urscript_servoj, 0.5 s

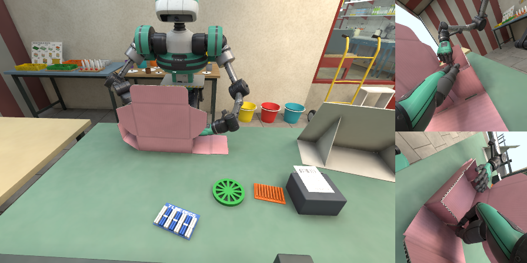R joints 37 36 -37 103 59 -72 -58, 512 -122 830, 34 -15 -93, 4 99 -14, 0, tips 15 38 124, 16 54 126, 6 45 62, -10 43 56, -22 42 51. L joints 34 30 -29 72 102 -80 -79, 472 111 789, -14 -45 -88, -6 89 -45, 28, tips 51 -105 74, 27 -143 97, 4 -153 102, -17 -144 97, -40 -124 84. Torso joints 250. Base. Camera 1207 198 1297, -84 -7 -53, -8 100 1
servoj([0.6470, 0.6290, -0.6378, 1.7908, 1.0234, -1.2633, -1.0112]) # right
rq_move(255) # right
set_thumb([0.015, 0.038, 0.124]) # right
set_index([0.016, 0.054, 0.126]) # right
set_middle([0.006, 0.045, 0.062]) # right
set_ring([-0.010, 0.043, 0.056]) # right
set_little([-0.022, 0.042, 0.051]) # right
servoj([0.6018, 0.5232, -0.5006, 1.2620, 1.7805, -1.4038, -1.3702]) # left
rq_move(181) # left
set_thumb([0.051, -0.105, 0.074]) # left
set_index([0.027, -0.143, 0.097]) # left
set_middle([0.004, -0.153, 0.102]) # left
set_ring([-0.017, -0.144, 0.097]) # left
set_little([-0.040, -0.124, 0.084]) # left
set_torso([0.250])
set_base([0.000, 0.000, 0.0000])

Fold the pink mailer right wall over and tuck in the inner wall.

servoj([0.7687, 0.6341, -0.5182, 1.7496, 1.3163, -1.4992, -0.9579]) # right
rq_move(216) # right
set_thumb([0.015, 0.024, 0.124]) # right
set_index([0.015, 0.069, 0.126]) # right
set_middle([0.007, 0.043, 0.067]) # right
set_ring([-0.010, 0.040, 0.061]) # right
set_little([-0.022, 0.041, 0.055]) # right
servoj([0.5992, 0.5167, -0.5063, 1.2389, 1.7740, -1.4045, -1.3852]) # left
rq_move(173) # left
set_thumb([0.059, -0.102, 0.076]) # left
set_middle([0.005, -0.154, 0.102]) # left
set_ring([-0.017, -0.145, 0.097]) # left
set_little([-0.040, -0.123, 0.085]) # left
